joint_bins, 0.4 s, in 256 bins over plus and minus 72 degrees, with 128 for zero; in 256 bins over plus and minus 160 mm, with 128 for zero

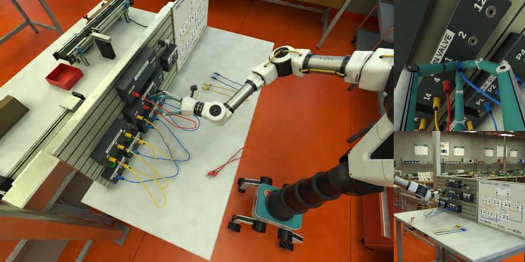R joints 62 29 -96 82 -26 -61 -70, 824 -90 216, 99 -5 -14, -14 1 -99, 8, tips 0 -9 197, 9 6 198, -9 6 198. Torso joints 476. Base. Camera 484 374 899, 14 -47 -87, -95 -31 2

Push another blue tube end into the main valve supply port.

128 128 128 128 128 128 128 43 128 118 129 137 133 128 119 133 129 128 128 128 128
